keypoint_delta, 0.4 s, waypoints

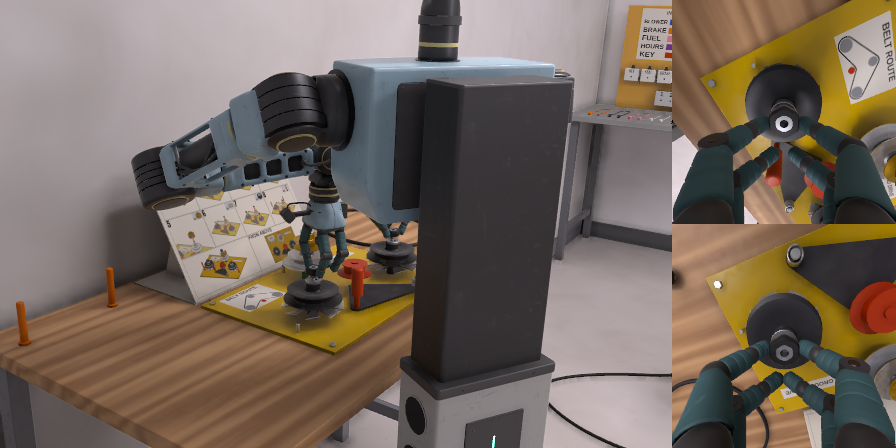R 131 495 1544, 0 100 0, -81 0 -58, 25, tips 18 -20 131, 19 21 131, -19 6 127, -19 -8 127. L -16 495 1297, -1 100 0, -51 0 86, 26, tips 18 21 131, 19 -22 131, -19 -12 129, -19 12 129. Base. Camera 608, 1 30 95, 100 -2 0

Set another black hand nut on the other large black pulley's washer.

R515500501492499463510500539t500509497i500483494m500498500r500502500 L501500478539499489462499515t500487497i500519494m500509497r500490497 B500500500
